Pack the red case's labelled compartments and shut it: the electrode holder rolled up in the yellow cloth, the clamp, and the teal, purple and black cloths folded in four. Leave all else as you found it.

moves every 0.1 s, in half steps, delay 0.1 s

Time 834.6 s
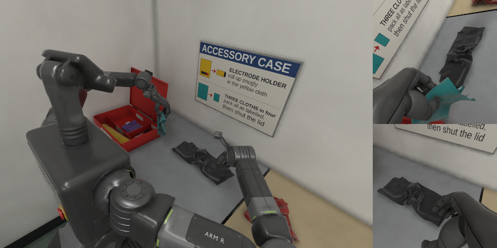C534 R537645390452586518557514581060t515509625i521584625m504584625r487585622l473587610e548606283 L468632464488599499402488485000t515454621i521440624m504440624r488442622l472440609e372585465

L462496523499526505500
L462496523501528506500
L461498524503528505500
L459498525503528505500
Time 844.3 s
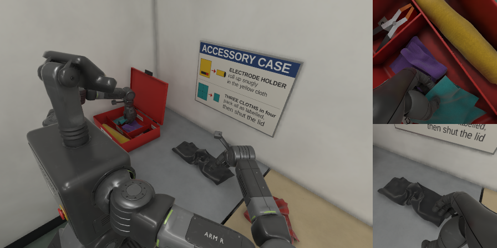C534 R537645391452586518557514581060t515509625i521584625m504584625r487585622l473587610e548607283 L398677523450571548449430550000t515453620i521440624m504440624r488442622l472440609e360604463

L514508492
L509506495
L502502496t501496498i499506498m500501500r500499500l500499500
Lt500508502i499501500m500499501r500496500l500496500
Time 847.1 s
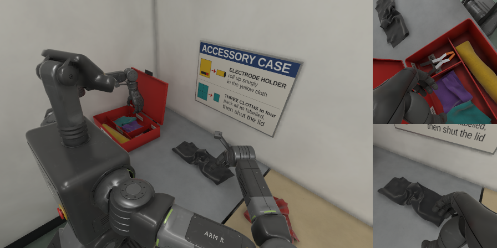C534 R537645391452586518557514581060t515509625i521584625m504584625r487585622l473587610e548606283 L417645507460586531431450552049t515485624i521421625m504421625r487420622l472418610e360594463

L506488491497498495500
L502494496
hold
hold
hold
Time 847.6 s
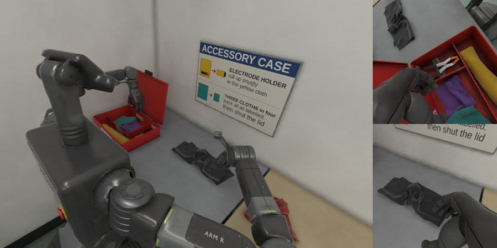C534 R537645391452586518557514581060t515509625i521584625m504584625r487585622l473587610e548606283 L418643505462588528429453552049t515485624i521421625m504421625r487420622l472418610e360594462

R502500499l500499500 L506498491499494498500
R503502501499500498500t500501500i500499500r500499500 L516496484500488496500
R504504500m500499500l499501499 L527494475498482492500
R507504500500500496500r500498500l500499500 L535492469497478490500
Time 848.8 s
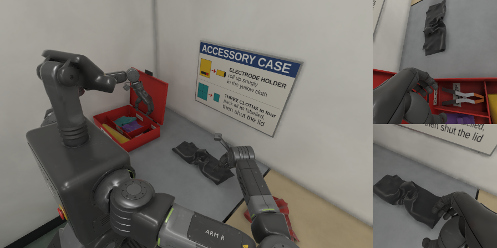C534 R542649392459590517558511580053t515513624i521580625m504581625r487581622l473582609e549607285 L440639487473596507405473515049t515485624i521421625m504421625r487420622l472418610e359593462

R507508500t500505500i500497500m500499500 L542492461496472486500
R507506500500500496500t500502500i500498500m500498500r500498500l500499500 L543494463496472489500
R508508502499500494500t500504499i500498500 L539502465496470489500
R508508502497500495500t500500499m500499500 L539508467496470489500i500501500
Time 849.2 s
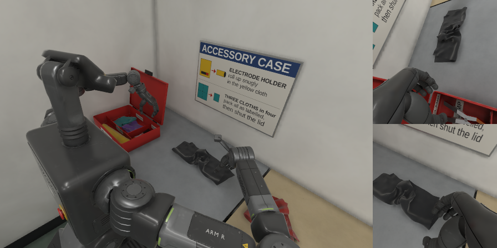C534 R544651393462591516559510580048t515516624i521578625m504579625r487580622l473581609e549608286 L449639479481598499402481495049t515485624i521421625m504421625r487420622l472418610e359593462

R508506502497500495500t500499500 L538514470494470490500
R508506502m500499500 L536520471493472492500m500501500r500501500l500501499
R507506503499500494500 L535524472493470492500
R508506502l500499500 L534526475495470491500t500499500e515498505
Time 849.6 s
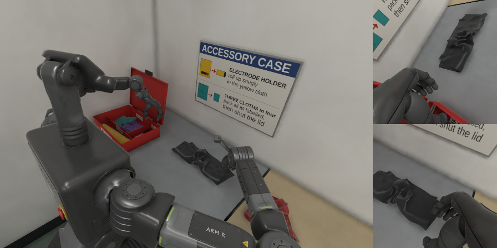C534 R546653393465592515559510580048t515515624i521578625m504578625r487579622l473581609e549608287 L456642473487599493403486478049t515485624i521422625m504421625r487421622l472419609e361594463

R508506502499500494500t500501500 L534526475495470491500
R507508500497502495500r500499500 L534526475496470493500r500501500
R505508501497502495500 L536526474493470492500i500501500
R507506503499500494500 L536526474493470492500i500500501l500501500
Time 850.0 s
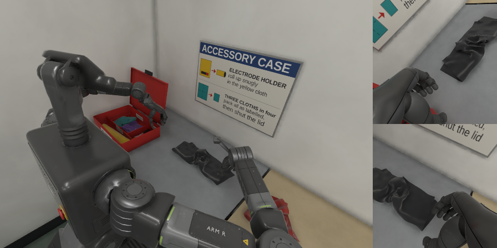C534 R548655394468594513560509580047t515516624i521578625m504578625r487579622l472580609e550609288 L464648468495599487410490458048t515485624i521422625m504422625r487421622l472419609e365594464

R507506503i500499500m500499500 L534526475493470492500t500499500i500501500m500501500
R507508503498500497500i500500501r500499500l500499500 L534526475495470491500r500501500
R505508501497500495500t500501500i500499500 L531526474496472493500
R505506501 L529522475496474493500
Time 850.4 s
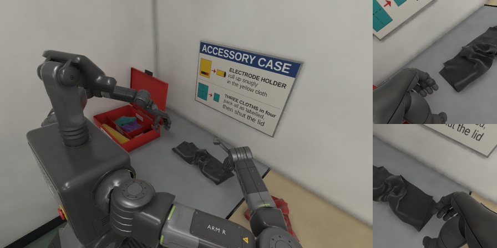C534 R549657394472595512560508580047t515516624i521578626m504577625r487578622l472580609e550609290 L473655462504598482421492439046t515484624i521423625m504423625r487422622l472420609e373596466

R504504500500500496500 L524518481496478493500
R503502501 L516512488497484495500
L508506493
hold
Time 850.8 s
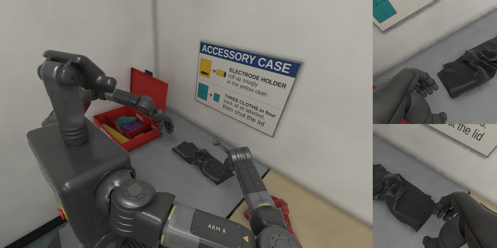C534 R551658395474596512560507580045t515516624i521577625m504577625r487578622l472580609e550610290 L477658459510598480429493430046t515484624i521423625m504423625r487423622l472420609e377598467

L499498498500498500500
hold
hold
hold
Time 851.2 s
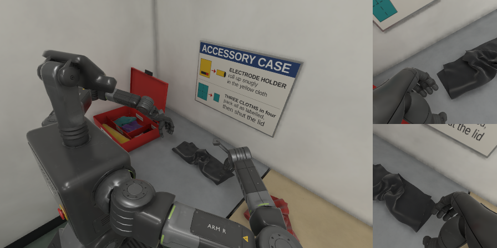C534 R551658395474596512560507580045t515516624i521577625m504577625r487578622l472580609e550610290 L477658459510598480429493429046t515484624i521423625m504423625r487423622l472420609e377598467

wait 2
L496498500
hold
L496498500
Le502492499
hold
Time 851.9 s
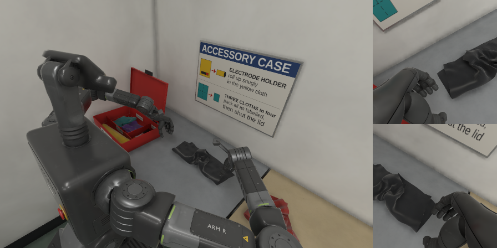C534 R551658395474596512560507580045t515516624i521577625m504577625r487578622l472580609e550610290 L477658459510598480429493429046t515484624i521423625m504423625r487423622l472420609e377598467

hold
R494506501498502497500t500501500i500499500m500499500l500499500 L505506497503502501500t500498500i500501500m500501500l500501500
R490514506495504491500t500502500i500498500m500498500r500498500l500498500 L511514496505502501500t500493500i500503500m500502500r500502500l500502500
R485524514493508488500t500505500 L519524493509502504500t500498500i500501500m500501500
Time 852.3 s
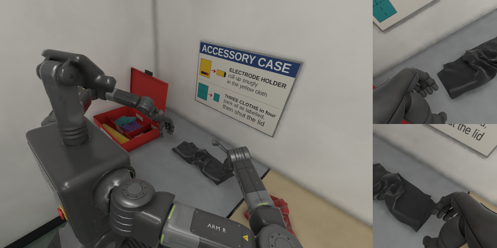C534 R550659395475596511561507579045t515517624i521576625m504577625r487578622l472579609e550610291 L478659459509598482429494430045t515483624i521423625m504423625r487423622l472421609e378598467

R483532518492510484500t500502500i500498500m500498500r500497499 L525530492513500506500t500493499i500504500m500503500r500502500l500502500
R479536520491510482500t500504500i500498500l500499500 L531534489513500506500t500501500i500501500m500502500
R479538520491510482500t500508498i500495499m500497499r500498500l500498500 L531536489513502506500t500500501i500502500m500502500r500502500l500502500
R479536520491510482500t500501500i500499500m500499500 L531536489513502506500t500498500i500501500
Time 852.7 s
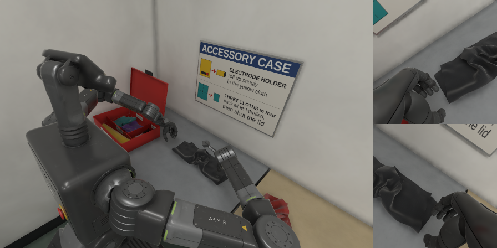C534 R547667399489599506568503574036t515522624i521573625m504574625r487574621l472577609e552614300 L484667457505599491428497430038t515479624i521426625m504426625r488425622l472423609e390601468

R480536517491510482500t500505500i500497500m500498500r500499500l500498500 L529534490515502505500t500499500m500501500r500502500l500502500
R483536515492508484500t500497501i500501501r500499500e501516548 L524536490512502504500i500501500m500501500e551512495
R487540513494506487500m500499500 L521540492509502504500t500501500
R492540510 L515542493505500501500t500501500
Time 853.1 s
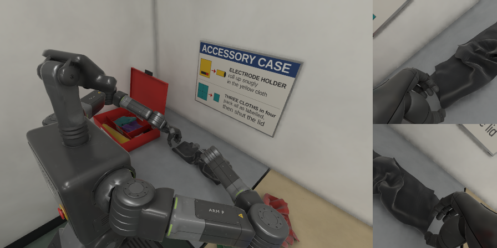C534 R544675402500600501572499569034t515523624i521572626m504572625r488573622l472575609e552618310 L490675456501600499427500431035t515478624i521428625m504427625r488427622l472425609e400604467

R493542504t500498500 L510542497503500501500
R495534503 L503534498
R497524502 L502524499
L499512498
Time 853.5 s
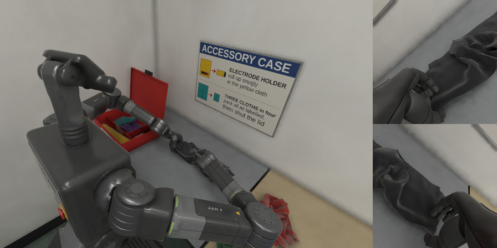C534 R543682403501600500572499569036t515521624i521572626m504572625r488573622l472575609e551621311 L491682456500600500428500431036t515478624i521428625m504427625r488427622l472425609e402608466

hold
R497498499
hold
hold
R499502498 L499502498
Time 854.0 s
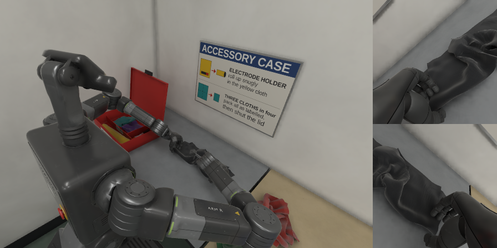C534 R543683403501600501572499569036t515521624i521572626m504572625r488573622l472575609e551622312 L491683456500600500427500431036t515478624i521428625m504427625r488427622l472425609e403609466

R499510498 L499508498
R497516499 L499514498
R498516501 L498516501
R500512500 L497512499
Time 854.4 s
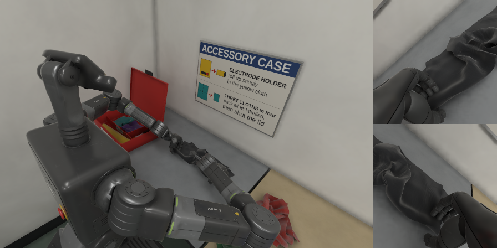C534 R543686403501600501572499569036t515521624i521572626m504572625r488573622l472575609e551623312 L491686456500600500427500431036t515478624i521428625m504427625r488427622l472425609e403610466

R499506498 L497506499
R498504497 L499502498
R499506498 L499504498
Rm500501501
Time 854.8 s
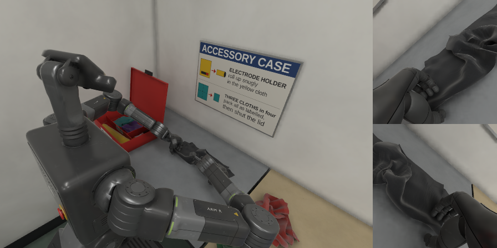C534 R543687404501600501572498569036t515521624i521572626m504572625r488573622l472575609e551624312 L491687456501600500427501431036t515478624i521428625m504428625r488427622l472425609e403611466

R498504497
Rm500502501 L499502498
Ri501501500
hold
Rm500502501 Lm500500501
Li500499501
Rt500503500i500498500m500499501r500498500l500498500 Lt500498500i500502501m500502501r500502500l500502500
R499504498t500505499m500499500r500494500l500494500 Lt500495499i500502500m500501500r500506500l500506500
Rt501512498i499494499m500497500r500494500l500494500 Lt500498500m500502500r500502500l501502500
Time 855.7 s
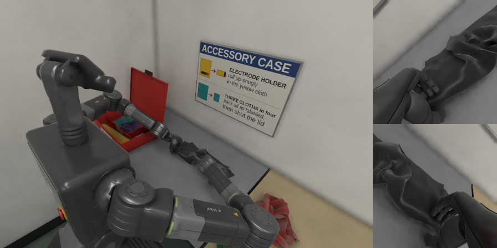C534 R543687404501600501572498569034t515522624i521572625m504571625r488572622l472574609e551624312 L491687456501600501428501431034t515478624i521429626m504429625r488428622l472426609e403612466

Rt501517496i499490498m500495499r500495500l500495500 L496502498
Rt500498501i500498500m500499501r500501500l501500500 Lt500499500i500503500m500503500r500501500l500501500
R496502498t499496501i500500501m500499500r500498500l500498500 L496502498t500497500i500502500m500501500r500505500l500505500
Rt500500501i500499500m500498500r500496500l500497500 L499502498t501491498i500506499m500502499
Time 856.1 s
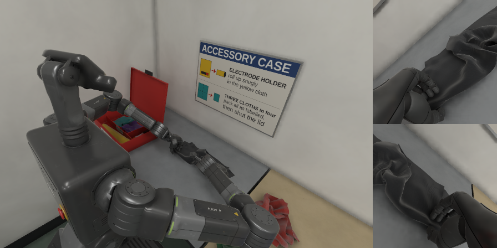C534 R544687404501600501572498569021t516532623i521566625m504569625r488567622l473569609e551624312 L492687456501600501427501431030t515475624i521430626m504430625r488431622l472429609e403612466

R499504498t501513496i500494498m500496499l500496500 Lt500497500i500504500m500504500r500502500l500502500
Rt501514496i500493498m500495499 L500502500t500497499i500504499m500502500r500503500l500503500
R499502498t499496502i500499501m500497501r500501500l501500500 Lt499503501i500501500r500502500l500502500
R499502498t499493504i500501502r500499500l500498500 L498502501t500499501i500505500m500504500r500504500l500504500
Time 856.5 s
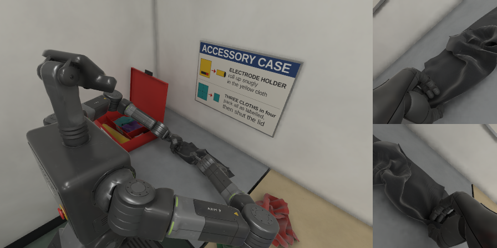C534 R544687404501600501572498569009t516539621i521561624m504565624r488563622l473565609e551624312 L492687456501600500428501431022t515471623i521434625m504433625r488436622l472434609e404612466

R500502500i500500501m500498501 Li500503501
Rt500501501i500498501m500497501r500496500l500496500 L498502501t500496500i500505500m500504500r500504500l500504500
R500504500m500496501 L500502500t500495500i500506499m500504500
Rt500504499i500496500m500496500r500495500l500496500 Lt500495500i500507499m500504500r500504500l500504500
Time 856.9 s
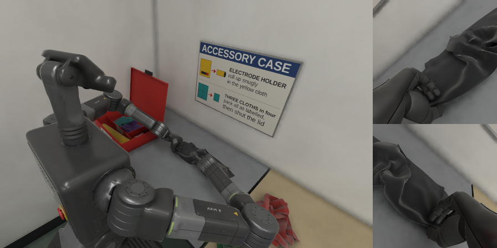C534 R544687404501600501572498569014t515533625i521560625m504563625r488561622l472562609e551624313 L492687456501600500428501431017t515469624i521437626m504437625r488440622l472438609e404612466

R499504498t500504500m500495500 L500502500t500496500i500506500m500504500
R499504498t500505500i500496500m500495500r500495500l500495500 L498502501t500495500i500505500m500504500r500505500l500504500
Rt500505500i500496500r500495500l500494500 Lt499494500i500506500m500504501r500506500l500504500
R499504498t500507499i500495500m500495500r500495500l500494500 L498504501i500507499m500505500r500506500l500504500
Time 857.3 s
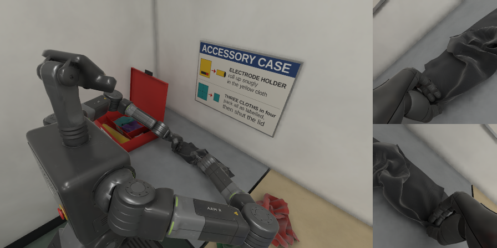C534 R545687405501600501572498569006t515536625i521556626m504558625r487555622l472556610e551624313 L493687457501600500428501431008t516465625i521442626m504442625r488445622l472443609e404612466

R500504500t500508499i500494500m500495500r500494500l500494500 Lt499493499i500508499m500505500r500506500l500504500
Rt500505499i500494499m500495500r500494500l500495500 L498502501t500492499i500507499m500506500r500506500l500504500
R500504500t500504499i500493498m500494500 Li500507499m500505500l500505500
Rm500494500 Lt500497499m500506499l501505500
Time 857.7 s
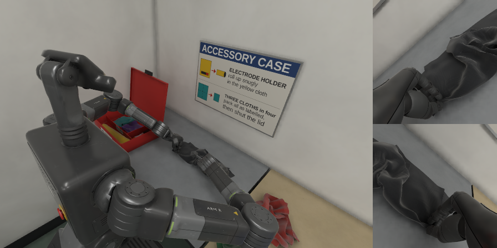C534 R545687405501600501572499569001t515535626i521550625m504553626r487548622l472550610e551624313 L493686457501600500427501431000t516462626i521448626m504447626r487453622l472448609e404611466

R499504498i500498499m500494499 L497504499t500494498i500504499m500502499
Rt501511497i500498499m500498499 Lt500484495i499508497m501504498
Rt502520494i500493498m500497498 Lt502475491i499511495m501505497
Rt503529490i499489496m501495497 Lt502471488i498515494m501507496
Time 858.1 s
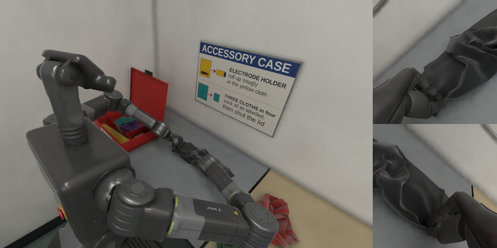C534 R545687405501600501572499569000t515534626i521548625m504550625r487547622l472549610e551624313 L493687457501600500427501431000t516462626i521449626m504448626r487453622l473451609e404612466

Rt503531488i498487495
R499502498m501494497
hold
L497502502
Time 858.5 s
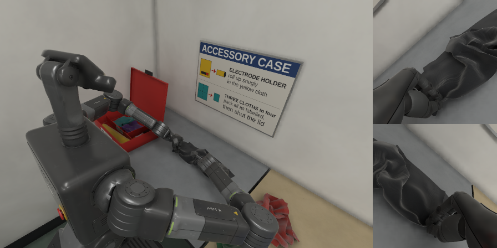C534 R545687405501600501572499569000t515538625i525548625m505550625r487547622l472549610e551624313 L493687457501600500427501431000t515461625i521449626m504449625r487453622l473451609e404612466

R499498498i495488495 L497498502
R499492498 L497492502
R500482500 L498482501
R500472500 L499474498
R499468498i493489495 L499468498
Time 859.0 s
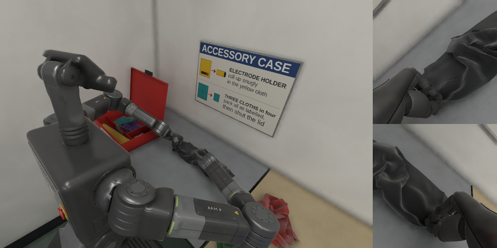C534 R545685405501600501572499569000t515540625i526547625m505550625r487547622l472549610e551623313 L493685457500600500428500431000t515461625i521449626m504449625r487453622l473451609e404611466

R498468497 L497466499
R497470499 L497470499
R497474499i500485494 L499476498
L499486498
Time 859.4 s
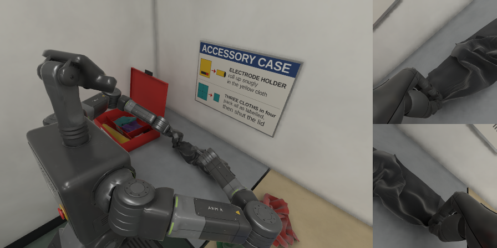C534 R545678405501600501572499569000t512541625i519549625m504551625r487547622l472549610e551620312 L493678457500600500427500431000t515460625i521449626m504449625r487453622l473451609e403607466

R499494498
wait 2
R497496499 L498496501
R500488500502498499500 L497488502501500497500
R504480502504496500500 L494478506500498496500
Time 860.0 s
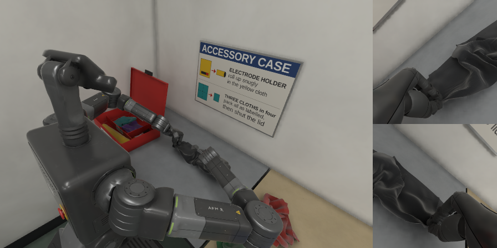C534 R545678405501600501572499569000t513540625i522549625m505552626r487547622l472549610e552620312 L493678457500600500427500431000t515460625i521449626m504449625r487453622l473451609e403607466

R505468504505492501500 L492468510500498493500
R507460503508490502500 L491462512499500491500e473480505
R509452504512488500500 L489454513500500488500
R509450504513486502500 L488450514500498488500
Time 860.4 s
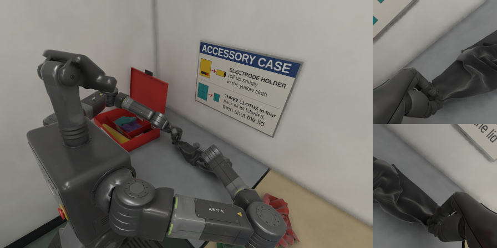C534 R547671406500600506568496573000t513540625i522548625m505552626r487547622l472549610e552617308 L492671459506600500428504431000t515460625i521449626m504449625r487453622l473451609e397603467

R509448504511486503500 L488450514500498488500
R509448504510488501500i498487494e503476477 L488450514500498488500
R508448502510492501500e502476480 L488450512499500491500
R507448500509496499500 L489450509499500491500
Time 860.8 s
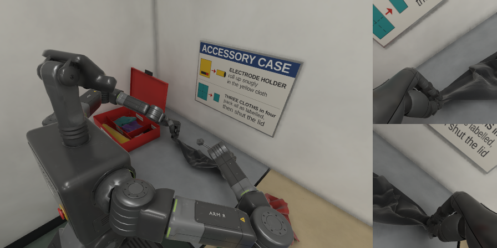C534 R549661407498599513561490579000t512540625i519548625m504551626r487547622l472549610e552612303 L490661463514599500430510430000t515460625i521449626m504449625r487453622l473451609e389600468

R508448498509498499500 L491448505500500493500
R508446498506500499500 L491448505501500495500e483476499
R507448496506500499500 L492446502503502493500e480474498
R507448496507500500500 L492446502502502492500
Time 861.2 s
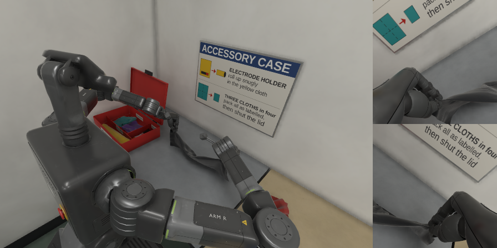C534 R551650407498598519560486579000t511540625i518548625m504551626r487547622l472549610e553609301 L488650464519598501430514430000t515460625i521449626m504449625r487453622l473451609e385596468

R507446496507500500500 L491446505500500493500
R507450496506500499500 L491450505501500495500
R506450499506500499500 L493450504501500495500
R506456499504498500500 L494454501501500495500
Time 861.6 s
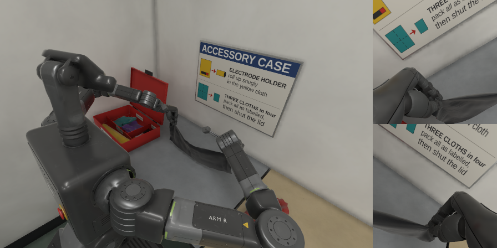C534 R552640407499597524560482578000t511540625i518548625m504551626r487547622l472549610e552606298 L487640465524597502430518431000t515460625i521449626m504449625r487453622l473451609e381593467

R505462497504498500500 L494462501501500495500
R502472496504500500500 L494472501
R499484498
hold
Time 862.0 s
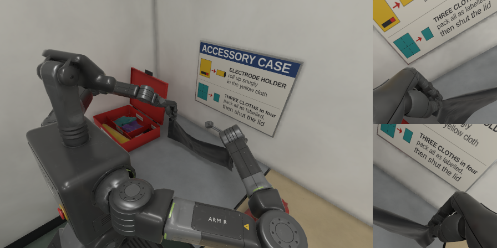C534 R553633407499596527559479578000t511540625i518548624m504551626r487547622l472549610e552605297 L486633466527596503431521431000t515460625i521449626m504449625r487453622l473451609e379591467

hold
L499498498
hold
hold
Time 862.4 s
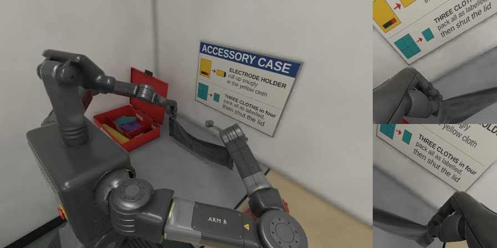C534 R554633407499596527559479578000t511540625i518548624m504551626r487547622l472549610e552605298 L487633466526596502431521431000t515460625i521449626m504449625r487453622l473451609e379591467

hold
R499498498
hold
hold
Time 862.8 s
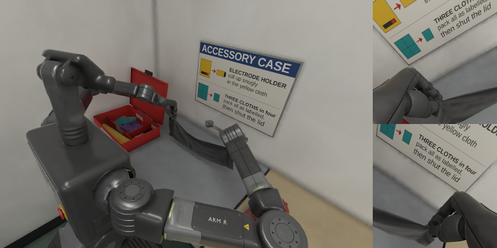C534 R553633407499596527559479578000t511540625i518548624m504551626r487547622l472549610e552605297 L487633466526596502431521431000t515460625i521449626m504449625r487453622l473451609e379591467

L497496499
R501498497 L496496500
R501498495
R501498495 L494498501
